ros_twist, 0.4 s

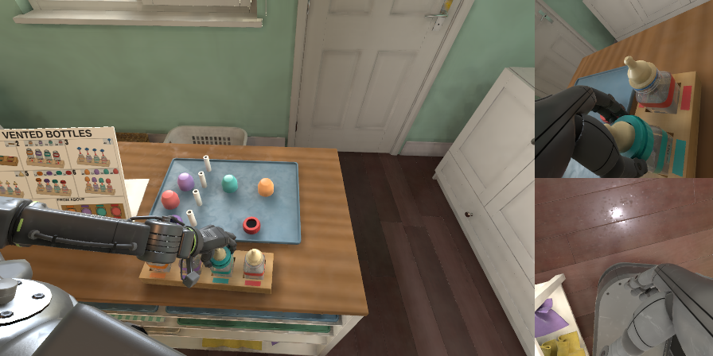R 181 -242 505, 47 69 -56, -40 -40 -83, 81, tips 13 -10 103, 18 89 104, 3 90 105, -11 90 102, -24 88 86. L 346 245 863, -1 1 -100, -90 44 2, 47, tips 12 -10 104, 20 -69 105, 4 -70 104, -8 -34 49, -18 -34 44. Base. Head 22 48. Camera 123 30 1470, 62 25 -74, 38 -93 0

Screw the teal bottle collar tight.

right_twist: {linear: {x: 0.000, y: -0.001, z: 0.000}, angular: {x: 0.00, y: 0.00, z: 0.00}}
right_gripper: {position: 0.081}
right_thumb: {thumb_x: 0.000, thumb_y: 0.000, thumb_z: 0.000}
right_index: {index_x: 0.000, index_y: 0.000, index_z: 0.000}
right_middle: {middle_x: 0.000, middle_y: 0.000, middle_z: 0.000}
right_ring: {ring_x: 0.000, ring_y: 0.000, ring_z: 0.000}
right_little: {little_x: 0.000, little_y: 0.000, little_z: 0.000}
left_twist: {linear: {x: 0.000, y: 0.000, z: 0.000}, angular: {x: -0.04, y: 0.07, z: -1.88}}
left_gripper: {position: 0.032}
left_thumb: {thumb_x: 0.000, thumb_y: 0.000, thumb_z: 0.000}
left_index: {index_x: 0.000, index_y: 0.000, index_z: 0.000}
left_middle: {middle_x: 0.000, middle_y: 0.000, middle_z: 0.000}
left_ring: {ring_x: 0.000, ring_y: 0.000, ring_z: 0.000}
left_little: {little_x: 0.000, little_y: 0.000, little_z: 0.000}
cmd_vel: {linear: {x: 0.000, y: 0.000}, angular: {z: 0.000}}
head: {pan: 0.00, tilt: 0.00}
